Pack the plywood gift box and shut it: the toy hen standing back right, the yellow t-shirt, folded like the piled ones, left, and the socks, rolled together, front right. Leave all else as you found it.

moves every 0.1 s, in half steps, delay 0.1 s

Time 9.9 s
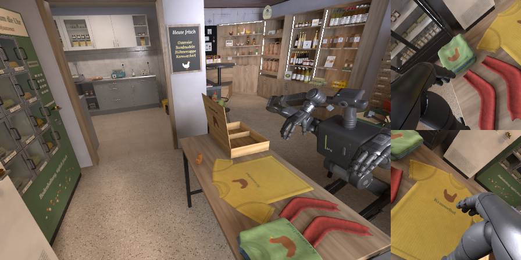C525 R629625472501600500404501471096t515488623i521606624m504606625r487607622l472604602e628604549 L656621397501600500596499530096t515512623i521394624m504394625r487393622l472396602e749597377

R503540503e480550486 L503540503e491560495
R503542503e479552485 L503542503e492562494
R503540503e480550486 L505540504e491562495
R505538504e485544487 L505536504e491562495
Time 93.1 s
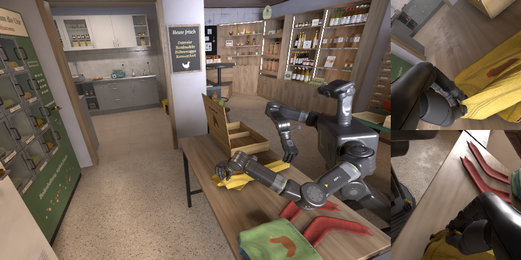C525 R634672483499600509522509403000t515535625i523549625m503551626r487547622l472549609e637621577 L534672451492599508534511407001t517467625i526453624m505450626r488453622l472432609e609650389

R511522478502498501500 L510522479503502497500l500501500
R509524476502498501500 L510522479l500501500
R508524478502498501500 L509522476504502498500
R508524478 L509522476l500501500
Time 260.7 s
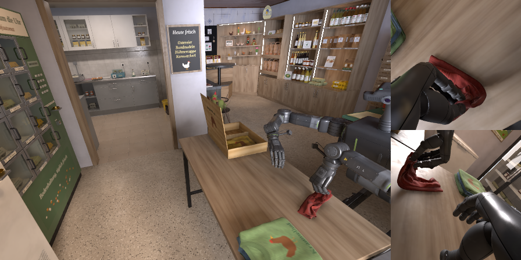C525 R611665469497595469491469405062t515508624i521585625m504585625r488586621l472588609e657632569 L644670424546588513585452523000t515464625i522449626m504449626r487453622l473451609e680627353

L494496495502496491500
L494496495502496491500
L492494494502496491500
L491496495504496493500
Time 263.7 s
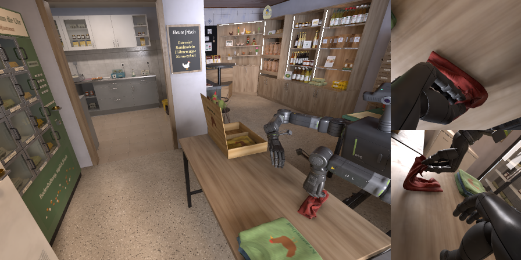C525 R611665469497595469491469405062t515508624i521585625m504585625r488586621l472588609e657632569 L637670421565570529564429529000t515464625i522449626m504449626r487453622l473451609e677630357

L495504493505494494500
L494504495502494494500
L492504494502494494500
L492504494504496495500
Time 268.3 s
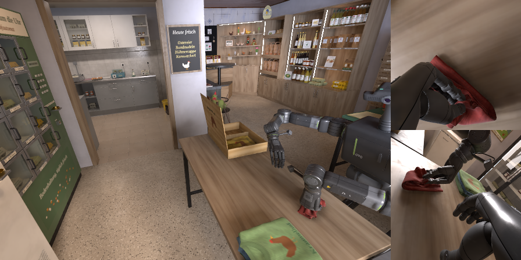C525 R611665469497595469491469405062t515508624i521585625m504585625r488586621l472588609e657631569 L632682416566562543552421534000t515464625i522449626m504449626r487453622l473451609e677637357

L501498498
hold
hold
L503498500496500507500t502482494i498510496l500499500
L503496500493500515500t501490496i499502499m500498499r500493501l498494501
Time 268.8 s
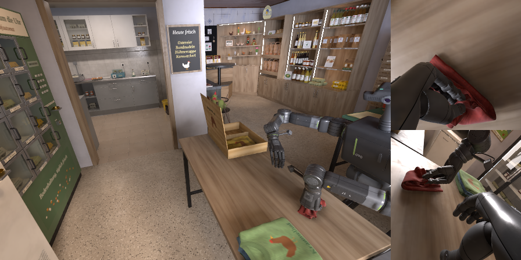C525 R611665469497595469491469405062t515508624i521585625m504585625r488586621l472588609e657631569 L632682416565563542553422534000t515464625i522449626m504449626r487453622l473451609e677637357

L506494499488500521500t501506499i499487501m500485501r499484501l497481501
L506496499485500524500t501517499i499478499m500482500r499477500l499474500
L507496501483502527500t500520500i499479499m500479500r500479499l501482500
L506496499483500527500t500514500i500486499m500487499r501487499l501490499
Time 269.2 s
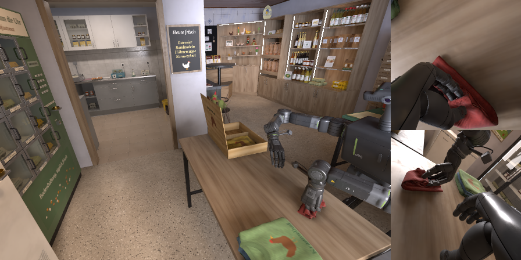C525 R611665469497595469491469405062t515508624i521585625m504585625r488586621l472588609e657631569 L632682416554576535564435541031t515477624i521430626m504431626r486431622l471427610e679634354

L504496501484500528500t500505500r501493499l501495499
L504498501484500528500r501497500l501496499
L504498501483500527500
L506496502483500527500
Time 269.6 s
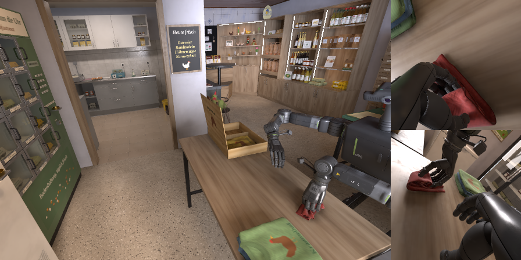C525 R611665469497595469491469405062t515508624i521585625m504585625r488586621l472588609e657631569 L632682416538589525575454548042t515482624i521425625m504424625r488424622l472422609e680632352

L506496502483500527500e500482500
L507498501483500527500
L506498499483500527500
L506500499484500526500
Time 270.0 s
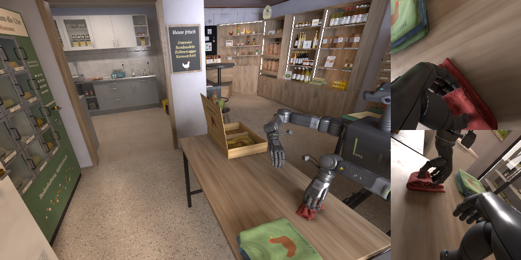C525 R611665469497595469491469405062t515508624i521585625m504585625r488586621l472588609e657631569 L632682416521597514582475552042t515482624i521425625m504424625r488424622l472422609e680629352

L503498500486500523500
L503498500490500518500
hold
hold
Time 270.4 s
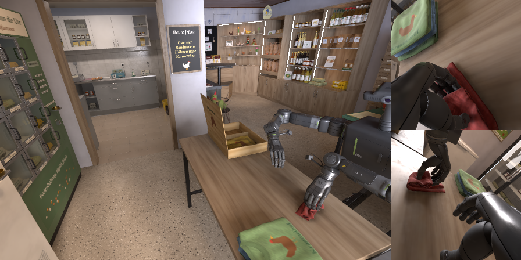C525 R611665469497595469491469405062t515508624i521585625m504585625r488586621l472588609e657631569 L632683416508599506584489553042t515482624i521425625m504424625r488424622l472422609e680628353

hold
hold
L495494496498498499500
L491488492
L492480494499502502500
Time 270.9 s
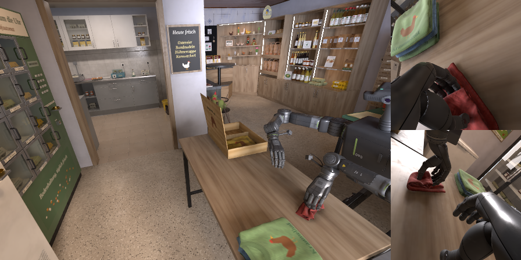C525 R611665469497595469491469405062t515508624i521585625m504585625r488586621l472588609e657631569 L630682415509599506583489554042t515482624i521425625m504424625r488424622l472422609e680628353

L498476496497506503500
L504472498496508505500
L507472501496508505500
L509476505498510506500e503480500
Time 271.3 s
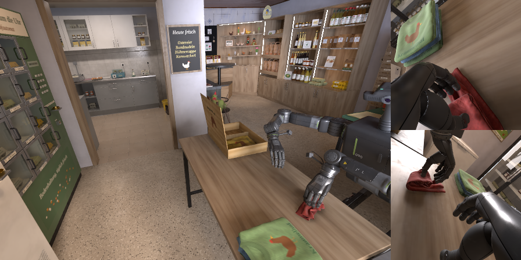C525 R611665469497595469491469405062t515508624i521585625m504585625r488586621l472588609e657631569 L630677415507600503586493551042t515482624i521425625m504424625r488424622l472422609e680625353

L510482506499510504500
L514486509499510504500
L518490510498510506500
L520492514498508506500
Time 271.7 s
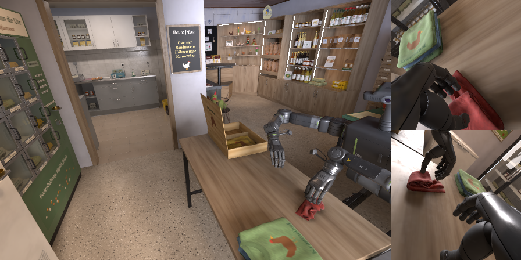C525 R611665469497595469491469405062t515508624i521585625m504585625r488586621l472588609e657631569 L632674417503600502590496544042t515482624i521425625m504424625r488424622l472422609e681622352

L521494515498508506500
L518496515499508504500
L514496512497506503500
L509498505
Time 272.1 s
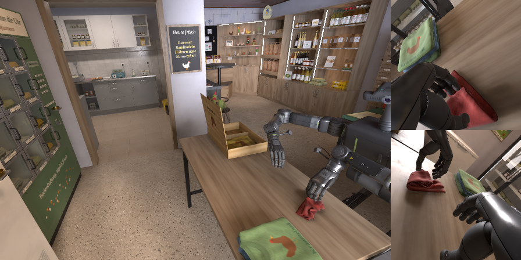C525 R611665469497595469491469405062t515508624i521585625m504585625r488586621l472588609e657631569 L635674420500600500592500540042t515482624i521425625m504424625r488424622l472422609e680622353

L504498501
hold
hold
L507500501502502501500t500495500i500505500m500505500r500505500l500505500
L512502505500504503500
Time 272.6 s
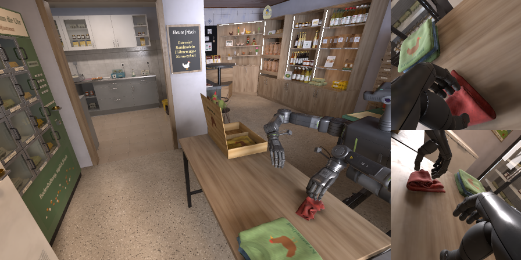C525 R611665469497595469491469405062t515508624i521585625m504585625r488586621l472588609e657631569 L636674420500600500592500539040t515481624i521426625m504425625r488425622l472423609e680622353

L516504506499506504500t500495500i500505500m500505500r500505500l500505500
L519506505499506504500i500501500m500501500
L519510505499508504500t500493499i500503500m500501500
L516512506499508504500t499500500i500501500
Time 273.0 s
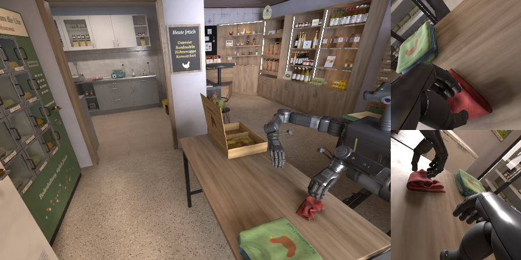C525 R611665469497595469491469405062t515508624i521585625m504585625r488586621l472588609e657631569 L639675422497600499594503535030t515475624i521430625m504429625r488430622l472428609e680623353

L513514503498506506500t500495499i500504499m500502499
L513514503498504506500t500502501i500499500m500501500
L510518503499504507500i500499500
L510520503499504507500
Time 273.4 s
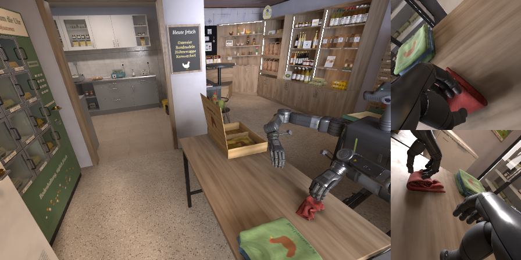C525 R611665469497595469491469405062t515508624i521585625m504585625r488586621l472588609e657631569 L641679423493600498595507532028t515474624i521431625m504431625r488430622l472428609e680625353

L509524502498504506500t500501500
L507524501498504506500e497508503
L504520501
L506516499499502504500
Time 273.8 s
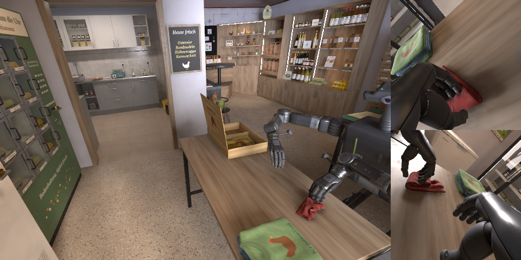C525 R611665469497595469491469405062t515508624i521585625m504585625r488586621l472588609e657631569 L642683423489599497595511529029t515475624i521431625m504431625r488430622l472428609e680627354

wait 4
L501500498
hold
Lt500499500m500501500r500501500l500501500
L501498498t500495500i500504500m500505500r500505500l500505500
Lr500505500
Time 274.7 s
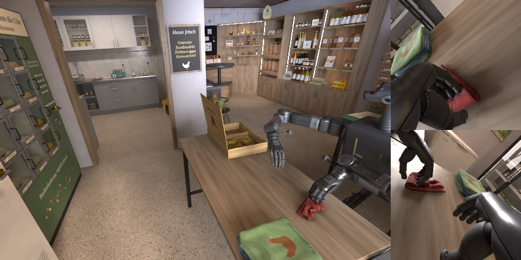C525 R611665469497595469491469405062t515508624i521585625m504585625r488586621l472588609e657631569 L642685423488599496595513529029t515475624i521431625m504431625r488430622l472429609e679628354

L500498497t500495500i500504500m500505500r500505500l500505500
L500498497t500496500i500504500m500505500r500505500l500505500
L498498499t500496500i500504500m500505500r500505500l500505500
L498498499t500495500i500504500m500505500r500505500l500505500
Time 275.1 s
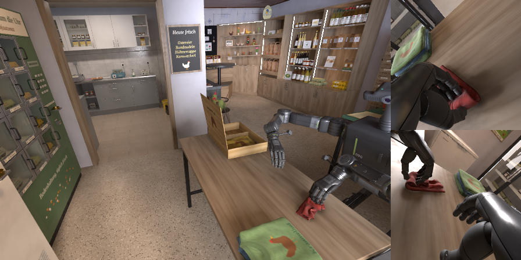C525 R611665469497595469491469405062t515508624i521585625m504585625r488586621l472588609e657631569 L641685423488599496595512529017t515469625i521436625m504437625r488437622l472436609e680628353

Lt500495500i500505500m500505500r500506500l500505500
L500498497t500495500i500505500m500505500r500506500l501505500
Lt500494500i500505500m500506500r500506500l501505500
L500498497t500494500i500505500m500506500r500506500l500505500
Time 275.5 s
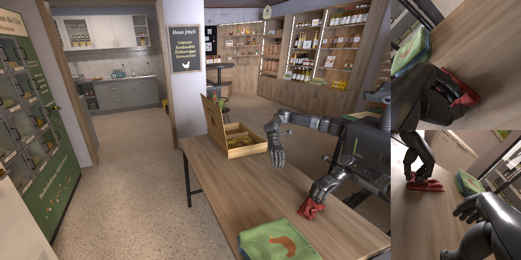C525 R611665469497595469491469405062t515508624i521585625m504585625r488586621l472588609e657631569 L641684423488599496595513529008t515465625i521442626m504442626r488444622l472442609e680628353

Lt500493499i500506499m500506499r500506500l500505500
L501500498t500491499i500507500m500507499r500506499l500505500
Lt500493499i500507499m500507499r500505499l500505500
Lt500495498i500508498m501507499
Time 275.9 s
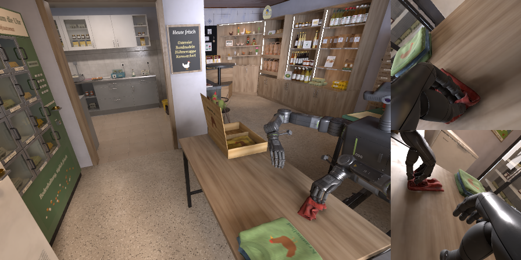C525 R611665469497595469491469405062t515508624i521585625m504585625r488586621l472588609e657631569 L640684422488599497595513529002t515463626i521445627m503446627r488451622l472448609e680628353

Lt500490497m501504498
Lt501482495i499507498m501505497
Lt502476493i499508497m500505497
Lt502476492m500506497
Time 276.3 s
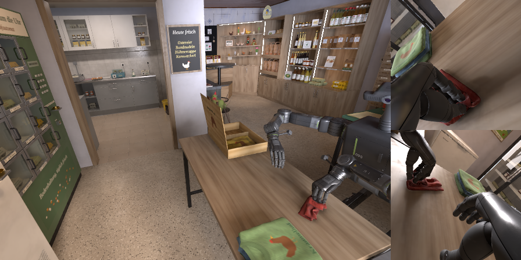C525 R611665469497595469491469405062t515508624i521585625m504585625r488586621l472588609e657631569 L640684422488599497595513529001t515464626i522449626m504448626r488453621l472451609e680628353

Li498511496
hold
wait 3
L503498497501498496500
hold
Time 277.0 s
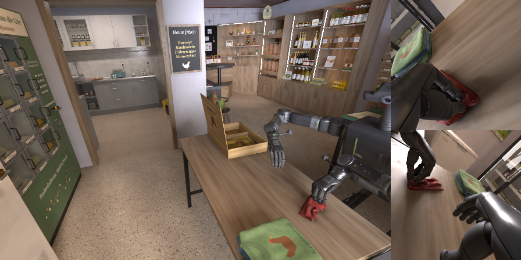C525 R611665469497595469491469405062t515508624i521585625m504585625r488586621l472588609e657631569 L640684423489599497595512529000t515463626i521447626m503448626r488453621l472451609e680628353

L501494496502496494500
L500494497504496493500
L498490496502496491500
L498490496502498491500
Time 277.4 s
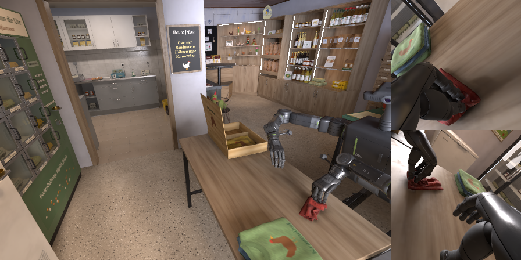C525 R611665469497595469491469405062t515508624i521585625m504585625r488586621l472588609e657631569 L640683422494600498595506532000t515462626i521447626m503449626r488453621l472451609e680627353

L501490496504498493500
L501492496505496491500
L498492496504496493500
L498492496502496491500
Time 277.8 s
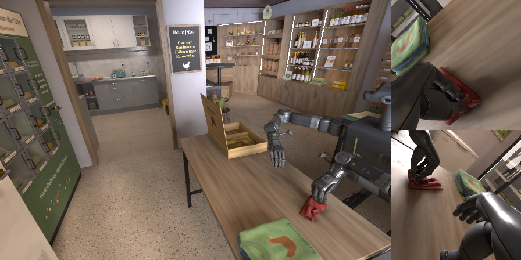C525 R611665469497595469491469405062t515508624i521585625m504585625r488586621l472588609e657631569 L640682422500600500594500534000t515462626i521447626m503449626r488453621l472451609e681627352

L498492496502496491500
L498490496502496491500
L500492497504498493500
L500492497504498493500
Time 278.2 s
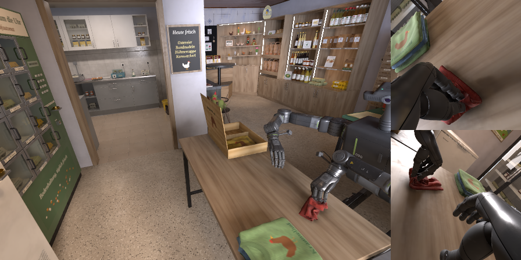C525 R611665469497595469491469405062t515508624i521585625m504585625r488586621l472588609e657631569 L640681421506600502593494536000t515462626i521447626m503449626r488453621l472451609e681626352

L499492494504496493500
L499492494504496493500
L497492495504496493500
L497494495505496491500
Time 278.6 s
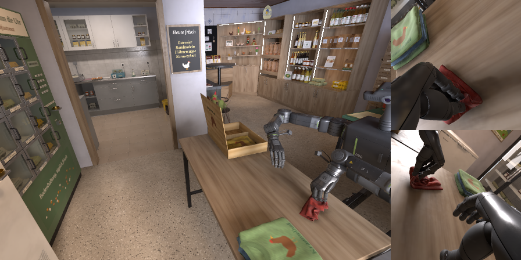C525 R611665469497595469491469405062t515508624i521585625m504585625r488586621l472588609e657631569 L639679420511599505592488538000t514462626i521447626m503449626r488453621l472451609e681626352

L498494496505496491500
L499494494504496493500
L498492496504496493500
L497492495504496493500
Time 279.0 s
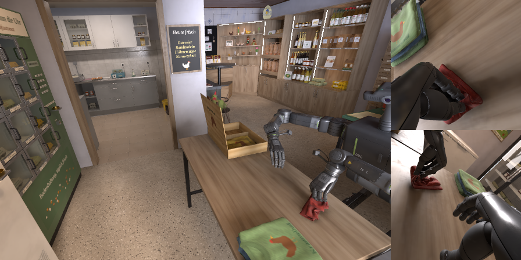C525 R611665469497595469491469405062t515508624i521585625m504585625r488586621l472588609e657631569 L639678420517598508590481540000t514462626i521448626m503449626r488453621l472451609e681626351

L497494495504496493500
L498494493504496493500e500492500
L498494493504496493500
L497492495504496493500
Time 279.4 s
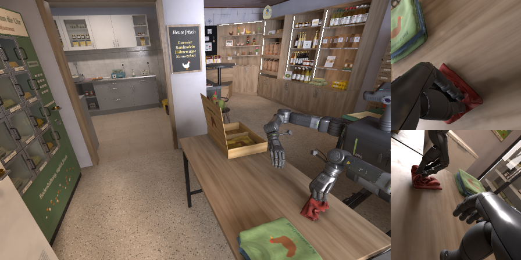C525 R611665469497595469491469405062t515508624i521585625m504585625r488586621l472588609e657632569 L638678419522597511588476542000t514462626i521448626m503449626r488453621l472451609e681625351

L497494495504496493500
L498494496504496493500
L501496496502498494500
hold
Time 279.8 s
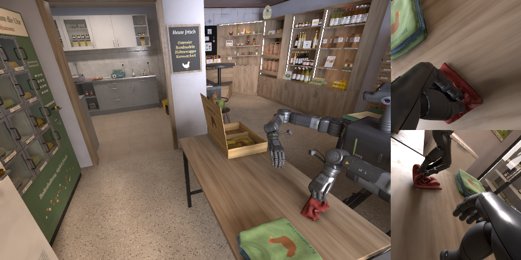C525 R611665469497595469491469405062t515508624i521585625m504585625r488586621l472588609e657632569 L637677418526596514585470543000t514462626i521448626m503449626r488453621l472451609e681625351

hold
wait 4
L500498497503498497500
L498496496502496494500
L497496495504496493500
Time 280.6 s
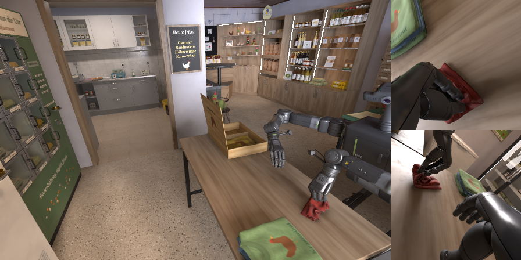C525 R611665469497595469491469405062t515508624i521585625m504585625r488586621l472588609e657632569 L637677418528595515584469544000t514462626i521448626m503449626r488453621l472451609e681625351

L497494495504496493500
L497496495504496493500
L497496495504496493500
L497496495504496493500
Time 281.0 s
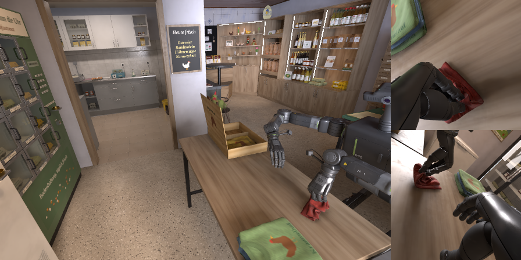C525 R611665469497595469491469405062t515508624i521585625m504585625r488586621l472588609e657632569 L636676417532593518581463545000t514462626i521448626m503449626r488453621l472451609e681625351

L498496493506496492500
L498496493506494492500
L496496492505494494500
L495496493504496493500
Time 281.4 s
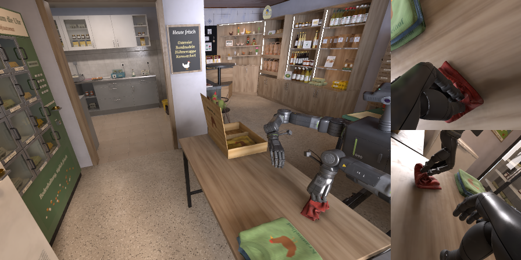C525 R611665469497595469491469405062t515508624i521585625m504585625r488586621l472588609e657632569 L635676417537590522578457546000t514462626i521448626m503449626r488453621l472451609e681626351

L497496495504496493500
L498496493505496494500
L498496493505494494500
L496496492505494494500
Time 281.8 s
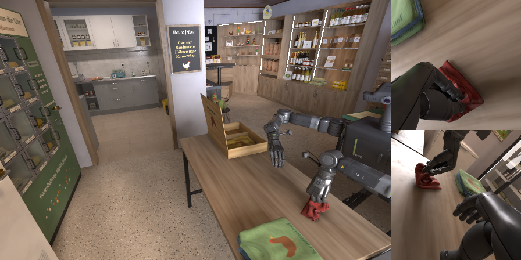C525 R611665469497595469491469405062t515508624i521585625m504585625r488586621l472588609e657632569 L634675416540588526574452547000t514462626i521448626m503449626r488453621l472451609e681627351

L497498495505496494500
L497498495505496494500
L498498493504496493500
L496496492504496493500
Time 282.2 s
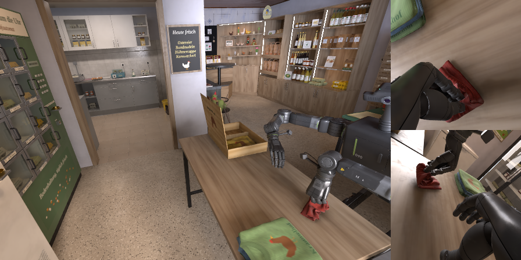C525 R611665469497595469491469405062t515508624i521585625m504585625r488586621l472588609e657632569 L633675415543585530570447548000t514462626i521448626m503449626r488453621l472451609e681628351

L495496493505496494500
L497498495505494494500
L498498493505494494500
L496498492504494493500
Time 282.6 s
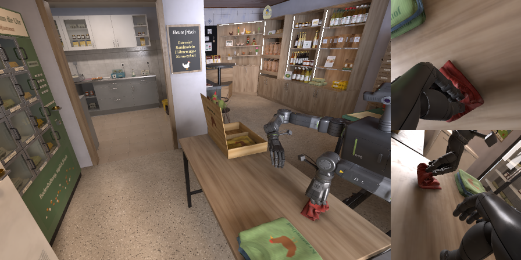C525 R611665469497595469491469405062t515508624i521585625m504585625r488586621l472588609e657632569 L632675414546582534566443549000t514462626i521448626m503449626r488453621l472451609e681628351

L496496492504496493500
L497498495505496494500
L497498495505496494500
L497498495505496494500
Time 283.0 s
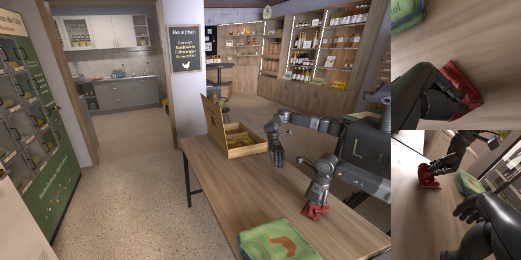C525 R611665469497595469491469405062t515508624i521585625m504585625r488586621l472588609e657632569 L631674413549578538562438549000t514462626i521448626m503449626r488453621l472451609e681629352

L498498496
L500498497501498498500
hold
hold
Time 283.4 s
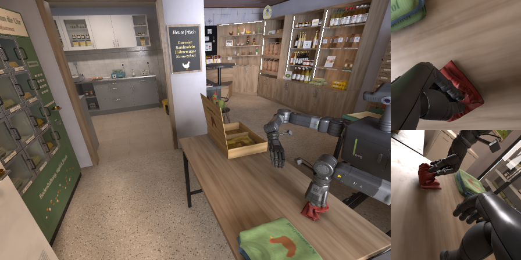C525 R611665469497595469491469405062t515508624i521585625m504585625r488586621l472588609e657632569 L631674412550576541559436549000t514462626i521448626m503449626r488453621l472451609e681629352

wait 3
L503498497501500498500
L501500496503498497500
L497500495504496495500
L497500495504496495500
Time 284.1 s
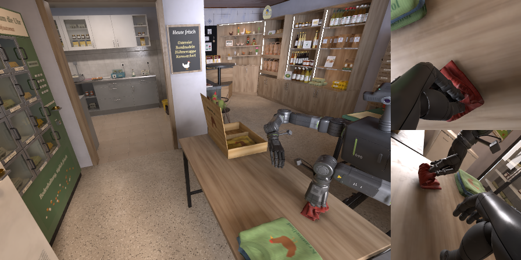C525 R611665469497595469491469405062t515508624i521585625m504585625r488586621l472588609e657632569 L630674412551575542557434549000t514462626i521448626m503449626r488453621l472451609e681630352

L497498495504496495500
L496500492505494497500
L495500493505494497500
L494500492505494494500
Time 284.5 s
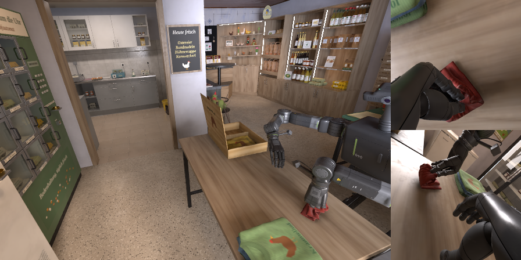C525 R611665469497595469491469405062t515508624i521585625m504585625r488586621l472588609e657632569 L629675411551572547553431548000t514462626i521448626m503449626r488453621l472451609e681631352

L495500493505496494500
L495502493504496495500
L495502491505496497500
L495500491505494497500
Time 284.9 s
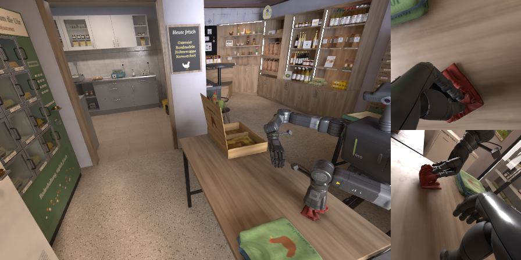C525 R611665469497595469491469405062t515508624i521585625m504585625r488586621l472588609e657632569 L627675410553569550549427548000t514462626i521448626m503449626r488453621l472451609e680632352

L495502491504494495500
L494502492504494495500
L494504492504496495500
L492504491505494497500
